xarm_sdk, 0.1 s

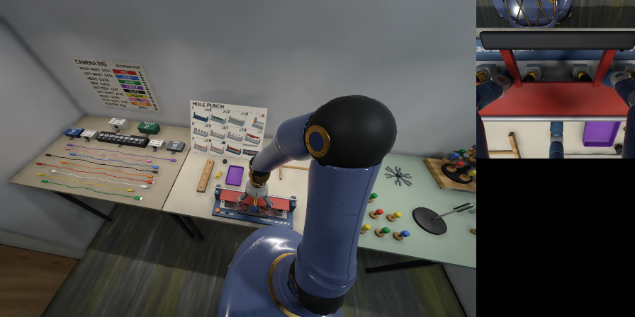R 332 148 107, 0 0 -100, 50 87 -1, 93, tips 0 -60 146, 54 34 147, -33 21 146. Base. Camera 14 165 790, 61 11 -79, 18 -98 0
arm.set_servo_cartesian([331.8, 148.3, 107.1, -179.6, -0.1, 150.2])
arm.set_gripper_position(554)
arm.move_thumb(0.0, -60.2, 146.2)
arm.move_index(54.5, 33.8, 146.5)
arm.move_middle(-32.5, 20.7, 146.4)
base.move(0.0, 0.0, 0.0)

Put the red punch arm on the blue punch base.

arm.set_servo_cartesian([331.1, 147.3, 102.9, -179.7, -0.1, 150.2])
arm.set_gripper_position(464)
arm.move_thumb(0.0, -43.3, 145.7)
arm.move_index(33.6, 22.5, 146.6)
arm.move_middle(-13.5, 10.7, 140.5)
base.move(0.1, -0.2, 0.0)
